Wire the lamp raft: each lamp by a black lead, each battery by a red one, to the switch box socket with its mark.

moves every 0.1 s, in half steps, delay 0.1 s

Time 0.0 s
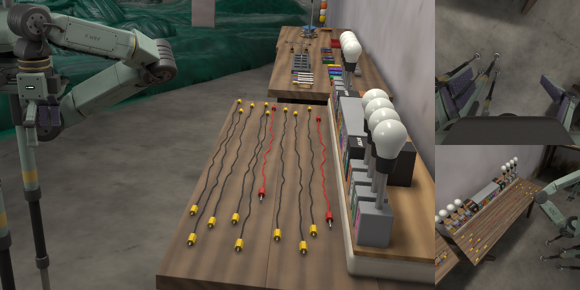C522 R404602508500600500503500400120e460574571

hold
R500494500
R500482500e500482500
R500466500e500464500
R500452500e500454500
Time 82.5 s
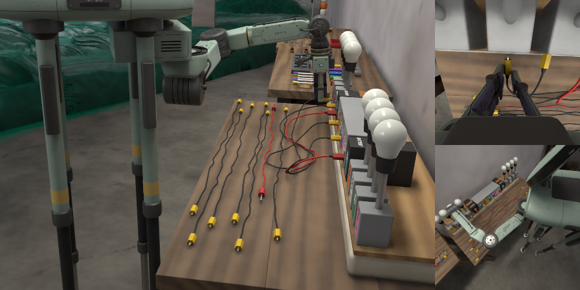C522 R593625679511599499487500401014e500584689

R518500496
R522500495
R527500492
R529502492499502496500
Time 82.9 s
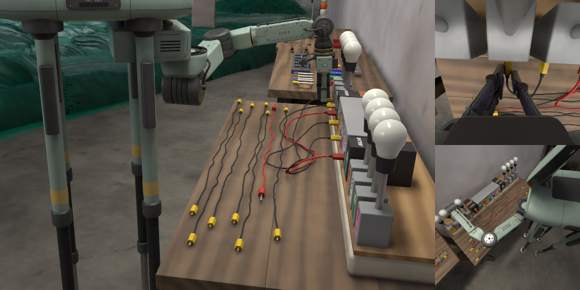C522 R595625679509600499488500401014e503583688

R527502492
hold
hold
R508502497
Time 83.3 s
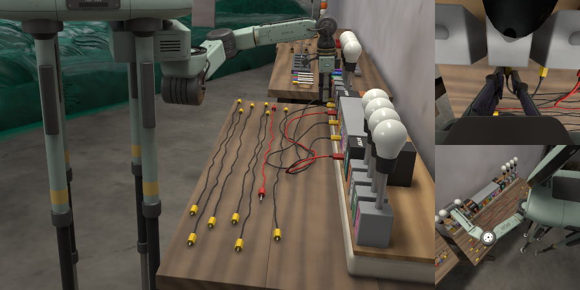C522 R596625678508600499487500401014e504583688

R498502500
R496502501
hold
hold
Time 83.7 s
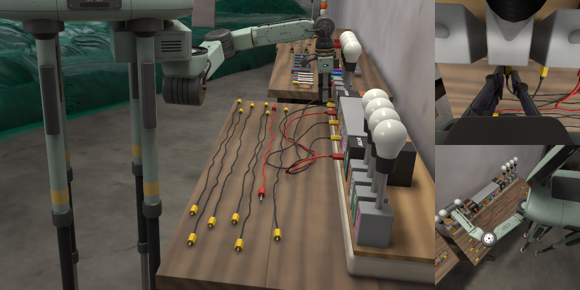C522 R596625678511599499487500401014e502584689

R500500498500500500510
R500500498500500500507e498494500
Re496494501
hold
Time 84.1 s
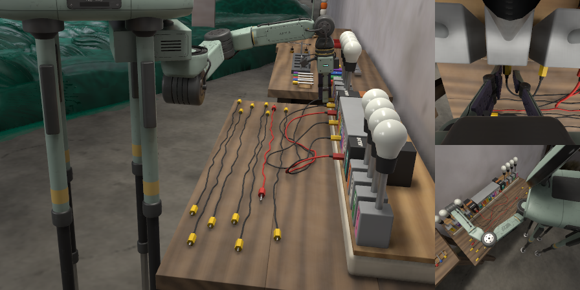C522 R596625678511599499487501401021e502583689

hold
hold
R498488500
R496474503
R492456503500498500500
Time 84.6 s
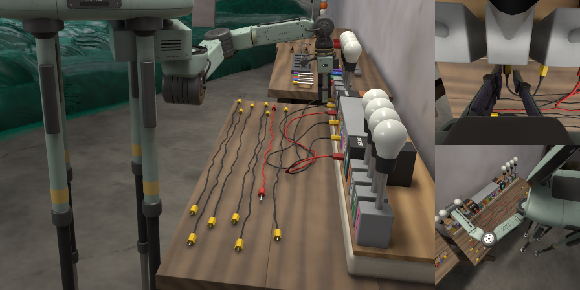C522 R596624678511599499487501401021e501582689

R485446506498492500500
R469454512500484502500e476470499
R456470518500474502512
R444482522500468502500
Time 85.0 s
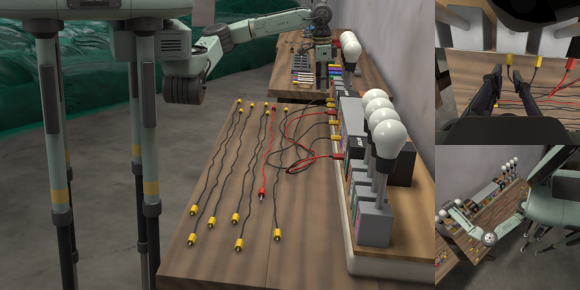C522 R591614680510599500496501400021e497577689

R441490524498464502500
R443498526499464504500
R449502527499464504500e454490504
R455510528499464504500
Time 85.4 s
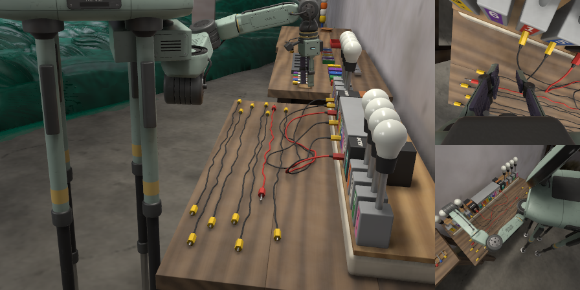C522 R579612686509600502522500402033e485575690

R458518532499464504500
R460522534498462502500
R464522533500462502500
R464522531498464502500e468502500
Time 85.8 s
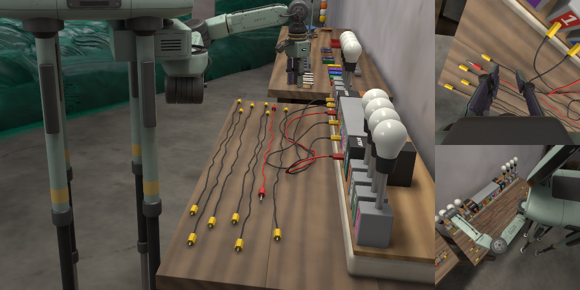C522 R570616692506600503548500412033e478577691

R466526529498464502500e470502500
R468532529498462502500e470504500
R471536524498462502500e474512502
R473538524498464502500e476514501
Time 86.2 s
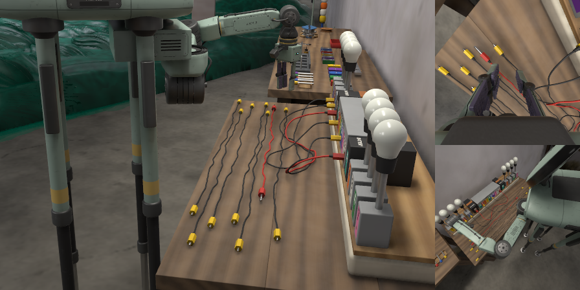C522 R563622699504600503570500429033e471578691

R473540524498464502500
R475540522498464502500
R476540519498464502500
R482536517496462503500
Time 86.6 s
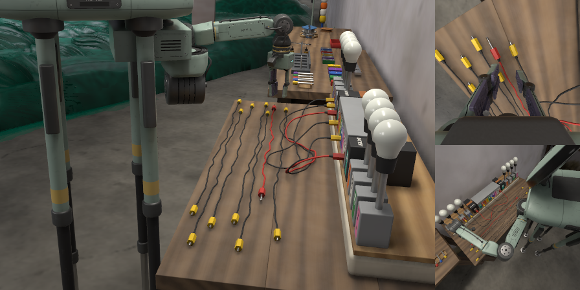C522 R557630703501600502587500450033e467582692

R490530514496462501500
R495526511498464500500e498502500
R499522508498468500500
R501514506500476500500
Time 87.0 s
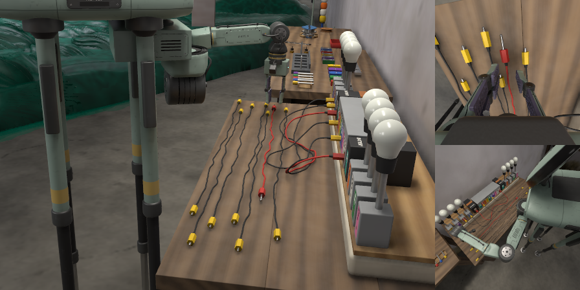C522 R555637706500600500597500476033e466583692

R501510504500484500500
hold
hold
hold
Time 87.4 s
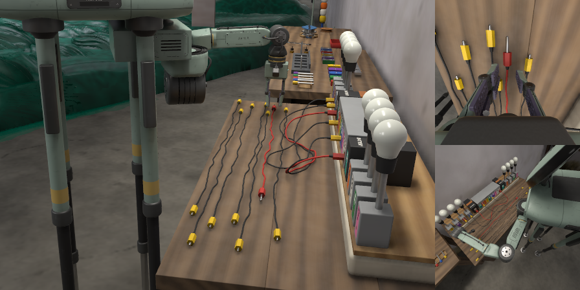C522 R555639707500600500599500486033e466584692

R501508504500498500491
R501516508500494500500
R501526510500494500500
R501530510500494500500
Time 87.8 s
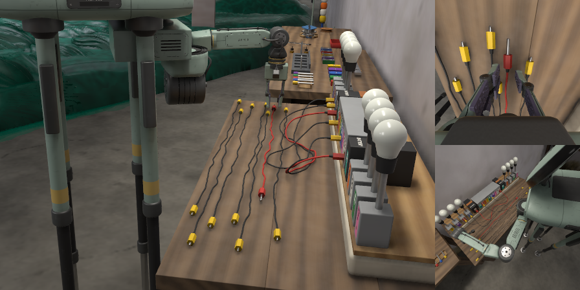C522 R555642708500600500599500488024e466586692

R501526508
R501516504
R500506502
hold
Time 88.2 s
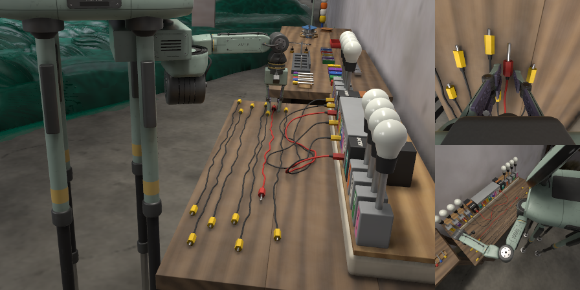C522 R555645709500600500600500490024e467588692

R500502500500500500476
hold
hold
hold
hold
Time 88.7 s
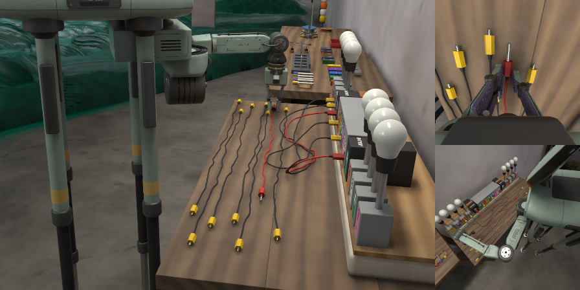C522 R555645709500600500600500490017e467588692

hold
R500500500
hold
hold
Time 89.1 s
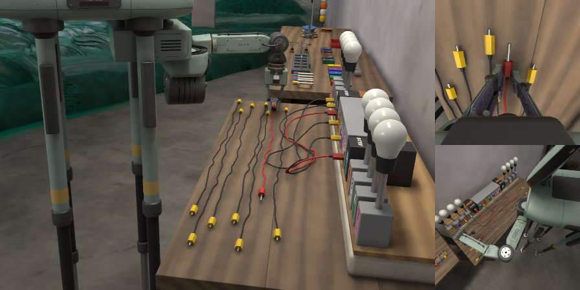C522 R555645709500600500600500490016e467588692

hold
R500490498
R499478494500502500500
R502460484500508500500e504476497
R502448471500516500500e501468496
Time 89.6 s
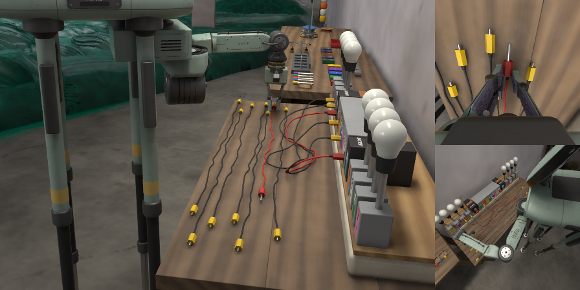C522 R555642708500600500599500489016e466585692

R505440459500526500500
R505440451500534500500
R507442445498538500500
R508442442498540502500
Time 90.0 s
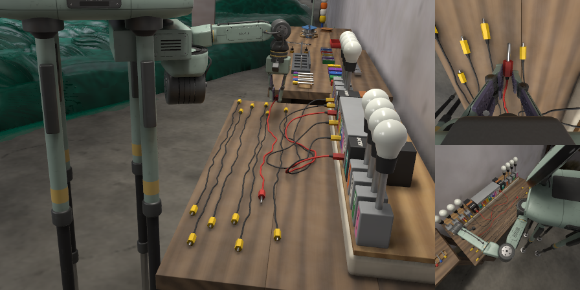C522 R556630699500600500595500469016e467580691

R508450440498538502500e514476496
R511460436500538500500e516478496
R513476432500538500500e518486498
R516488425498540500500e522496501
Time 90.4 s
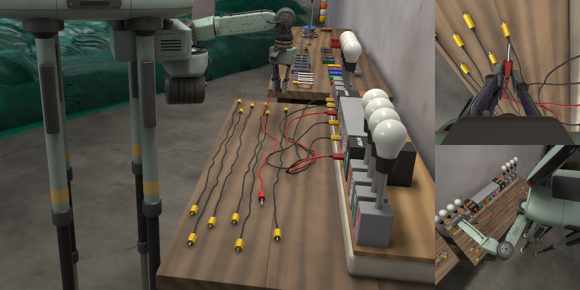C522 R558620686500600501582500443016e470575690

R516494421498540500500e528496500
R515496419500538500500
R516496421500538500500
R518496421498538500500
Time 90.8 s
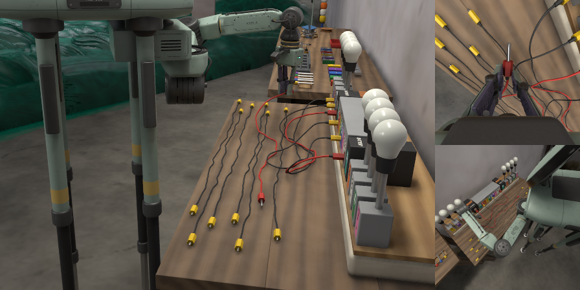C522 R562618669500600501563501422016e477575691

R518496421498538500500
R516498421500538500500e546496496
R516498421500538500500e546492494
R518496421498540500500e552496493
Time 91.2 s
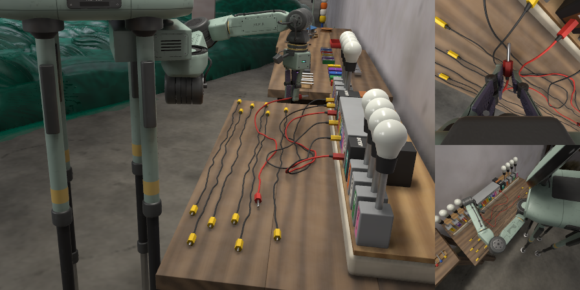C522 R565618652500600501538501407016e487574690

R520500423498540500500e554500493
R523506428498538500500
R529518433500538500500
R534528441500536500500
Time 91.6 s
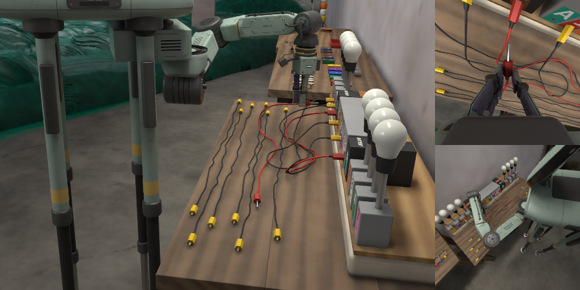C522 R570618636500600500509500400016e500575687

R532532453500528498500
R530530466498522498500
R520520483500512498500
R513512492500504500500e512502496
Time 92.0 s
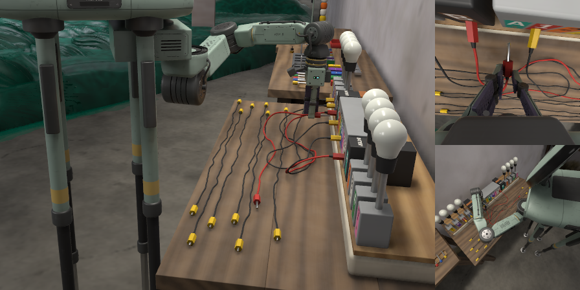C522 R577625627500600500489500401016e510579685

Re504496497
R502502500
hold
hold
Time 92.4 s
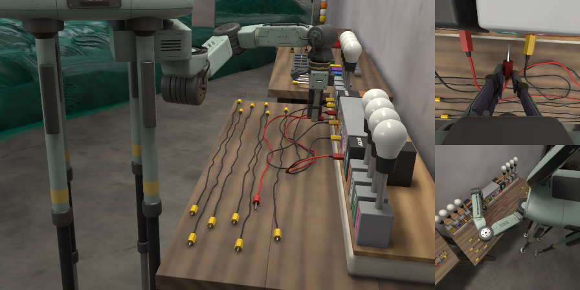C522 R578626626500600500489500401016e510578685

hold
R508500499
R516500498500502498500
R520500497
R520500497
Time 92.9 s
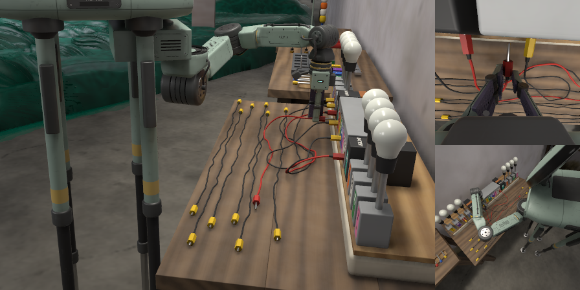C522 R580626626501600500488500401016e512578684

R522500497
R526500497
R528500496
R529500494
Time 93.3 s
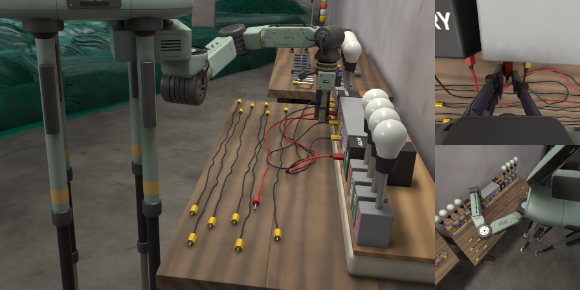C522 R584626625500600500488500401016e516579682

R529500494
R535500493e520494487
R527500494
hold
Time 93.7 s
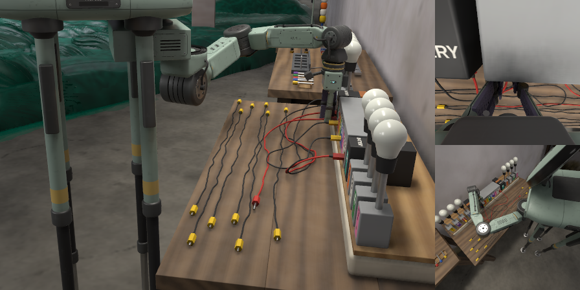C522 R588626625498600501488500401016e520578680

hold
R506500499
R498500500
R498500500
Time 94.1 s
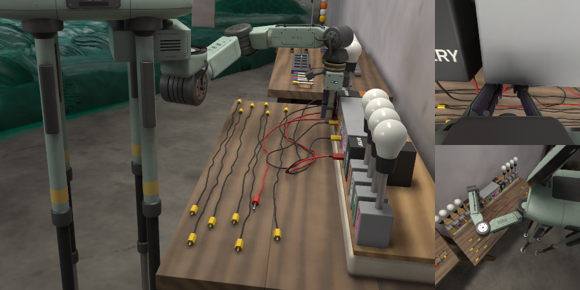C522 R588626625499600501488500401016e519578681

R498500500
hold
hold
R498500500500500500510
R498500500500500500507
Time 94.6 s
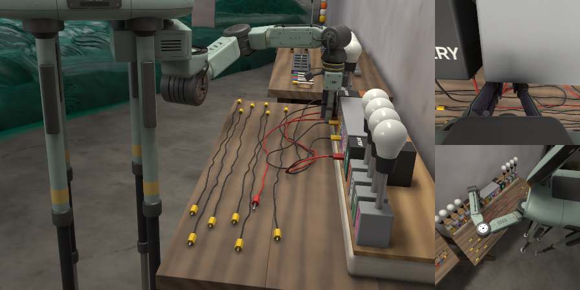C522 R588626625501600500488500401016e518578681

hold
hold
hold
hold
R500488500
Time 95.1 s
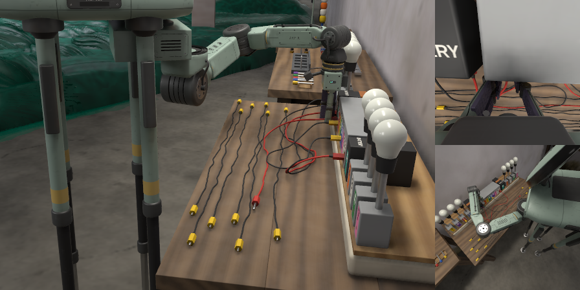C522 R588626625501600500488500401023e518578681

R498474498
R489456495500502500500
R477446491500506500500e488470498
R451452482500514500500e476476505
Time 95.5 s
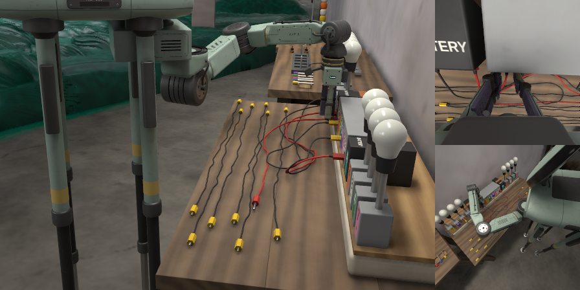C522 R586619624501600500487500401023e517574681

R429464469500522500511e471484510
R418478459500528502500e475492509
R418488449500532502500e485496506
R428498433498534502500e506498497
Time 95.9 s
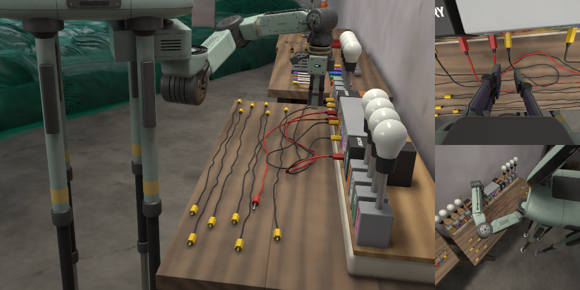C522 R571612617501600500470501405032e512572682

R438504418498536502500
R449508410500538502500
R453510405500538502500
R457510407498538502500
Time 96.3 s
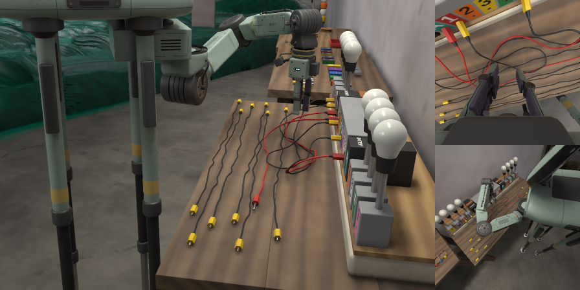C522 R559613600501600501446501416034e521570677

R457510405498538502500e564486451
R457510403498538500500
R457510405500538500500
R457508407498538500500
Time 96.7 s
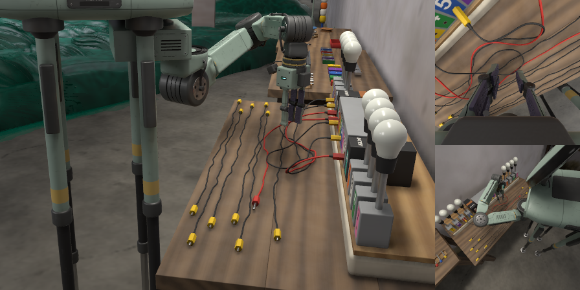C522 R549615579501600500425501434034e535567665

R457510407498536500500
R457510409498536502500e557482418
R455510405500538502500
R457510409498536500500
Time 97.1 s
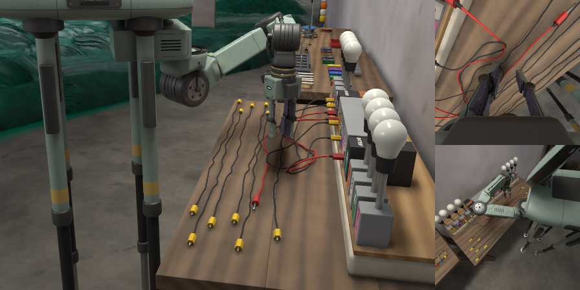C522 R540617560500600501410500457034e548563646

R459516409498538500500e564528392
R462532414498538500500e560544395
R465550424498538500500
R471562435498536500500
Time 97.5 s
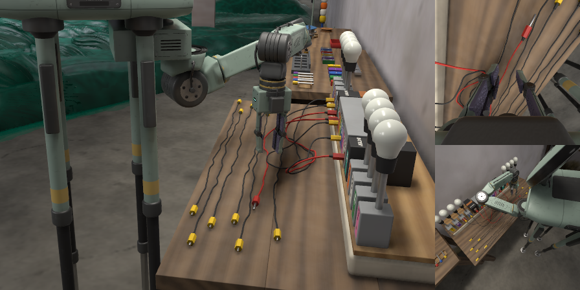C522 R531622541500600501401500484034e560569624

R477564447498536500500
R485560462498534500500
R491548475498530500500
R496530486500520500500
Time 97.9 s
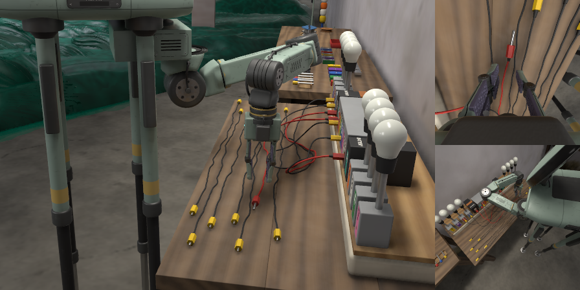C522 R527635531500600500400500510034e564576612

R499518492500514500500
hold
hold
hold
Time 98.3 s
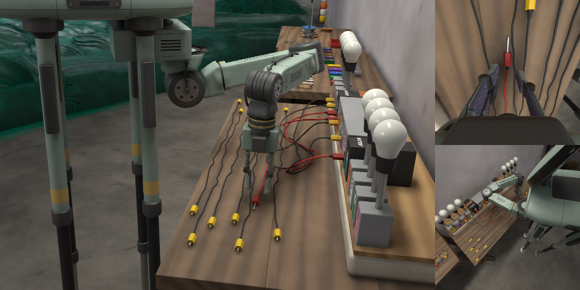C522 R527639529500600500402500519034e565578611

R500500500500500498490
Re498490502
hold
hold
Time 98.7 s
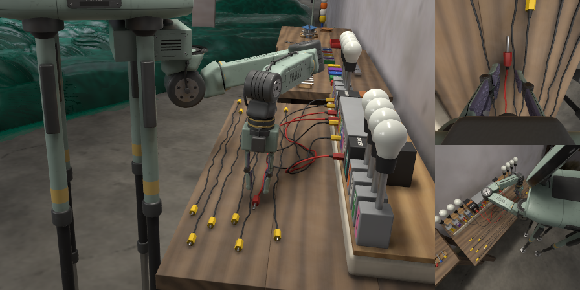C522 R527638529501600500402501519024e564577611

R500504498500502502500
R499510492500504500500
R498518488500506500500
R498524486500506500500
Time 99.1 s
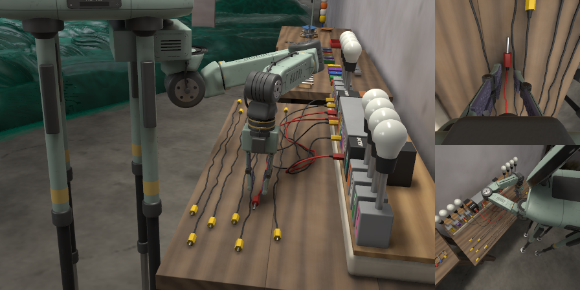C522 R526640528500600500402500521024e565578609

R499524490
R499520494500502500500
R500510498
R500504500
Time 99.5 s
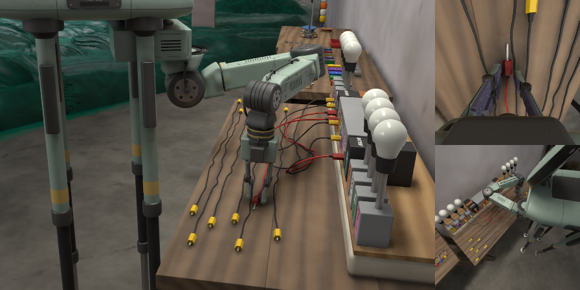C522 R526645526500600501403500523024e565580607

R500502500498500500476
hold
hold
R500502500
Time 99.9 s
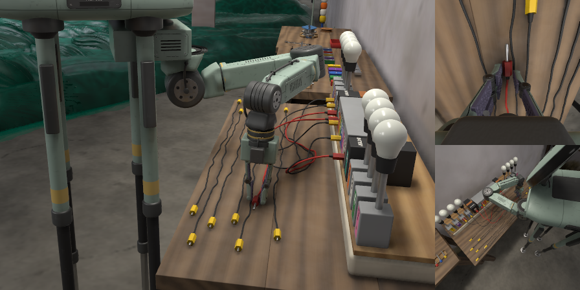C522 R526645526500600500403500523017e565581608

hold
hold
hold
hold
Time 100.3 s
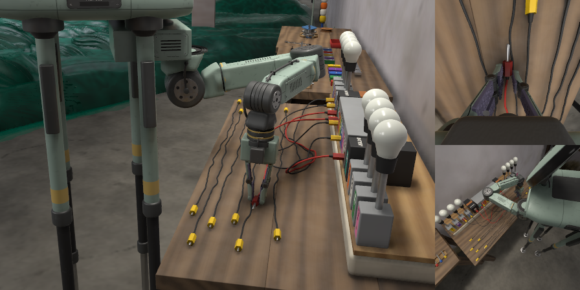C522 R526645526500600500403500523016e565581608

hold
hold
R500492502
R501480504500498500500
R505468507502492500500
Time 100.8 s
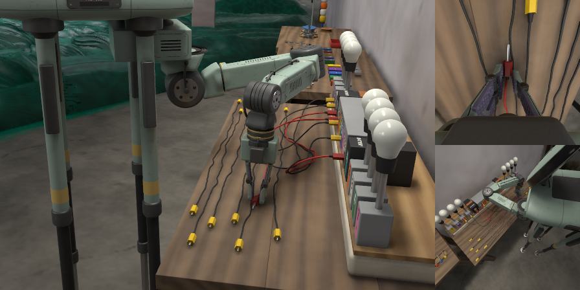C522 R526643526500600500403500523016e565580608

R510460511502486500500
R514460510500476500500e491468519
R518464512500468500500
R520466511500464500500
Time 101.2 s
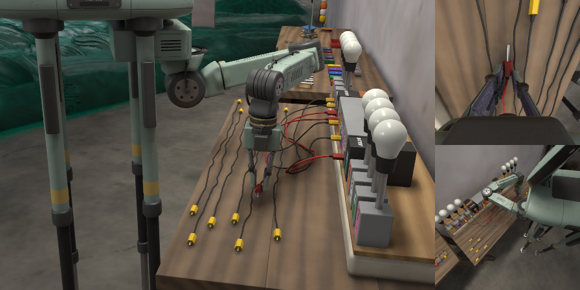C522 R528635529500600500400500509016e563574613

R520470511500464500500
R519470509502464500500
R520468511502464500500
R519468509500462500500
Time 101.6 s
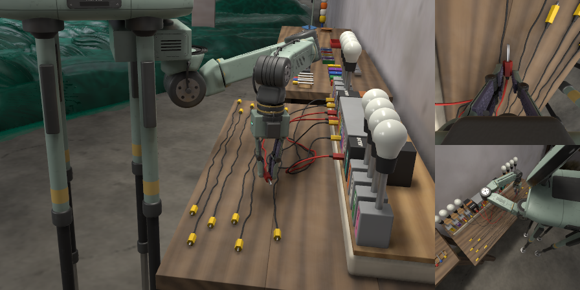C522 R533628531500600501402500483016e561570617

R520470511500462500500
R520470511500464500500
R519470509500464500500e494492515
R523474507500464500500e499504508
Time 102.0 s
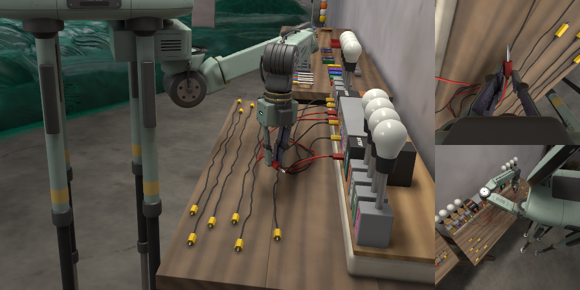C522 R537622533500600500410500456016e560566621

R527480504502462500500e499500506
R532484500502462500500
R534488495500464500500
R536492495500464500500
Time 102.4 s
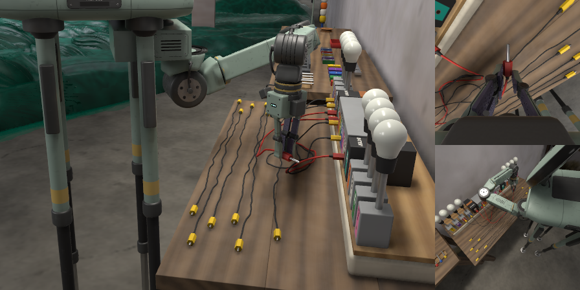C522 R543617534500600501426500433016e559565622

R536496497500464500500
R536502499500462500500
R534508501500462500500
R533514504500464498500e503510508
